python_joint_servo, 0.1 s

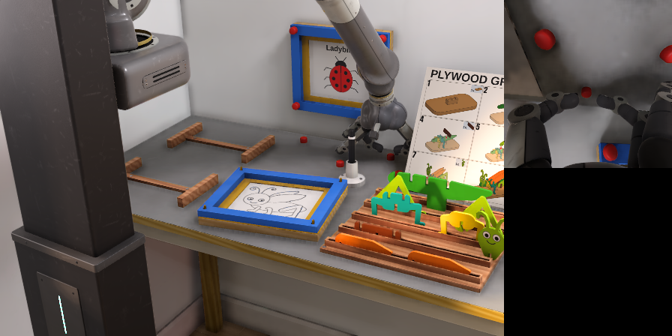R joints 20 84 5 59 11 22 -139, 783 -182 26, 35 6 -93, -15 99 0, 28, tips 0 -27 158, 30 122 159, 0 24 160, -30 125 157. Torso joints 951. Base. Camera -881 -1006 826, 72 55 -41, 59 -81 -6
arm.servo_j([0.356, 1.472, 0.090, 1.033, 0.184, 0.381, -2.429])
arm.gripper.move(0.028)
arm.move_thumb(0.000, -0.027, 0.158)
arm.move_index(0.030, 0.122, 0.159)
arm.move_middle(0.000, 0.024, 0.160)
arm.move_ring(-0.030, 0.125, 0.157)
torso.move(0.951)
base.move(0.000, 0.000, 0.000)

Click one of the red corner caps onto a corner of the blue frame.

arm.servo_j([0.344, 1.515, 0.082, 0.970, 0.177, 0.402, -2.422])
arm.gripper.move(0.026)
arm.move_thumb(0.000, -0.025, 0.158)
arm.move_index(0.030, 0.126, 0.156)
arm.move_middle(0.000, 0.022, 0.160)
